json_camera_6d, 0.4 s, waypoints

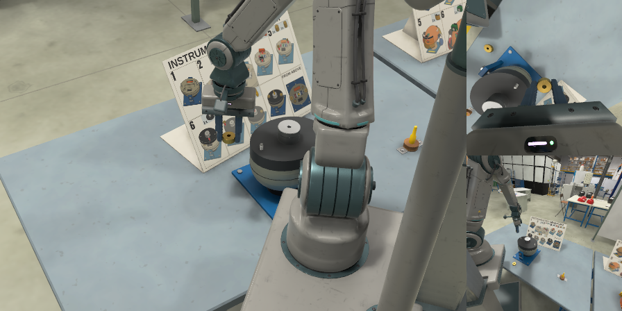R -10 -45 1361, -1 74 67, -100 -7 7, 29. Base. Camera 1079, 1 -75 -66
{"arm": {"position": [-0.010, -0.045, 1.361], "rotation": [-0.094, 0.664, -0.742, -0.996, -0.067, 0.066], "gripper": 0.029}, "base": [0.000, 0.000, 0.000]}

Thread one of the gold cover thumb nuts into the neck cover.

{"arm": {"position": [0.058, -0.071, 1.346], "rotation": [0.276, 0.640, -0.717, -0.961, 0.181, -0.208], "gripper": 0.000}, "base": [0.000, 0.000, 0.000]}
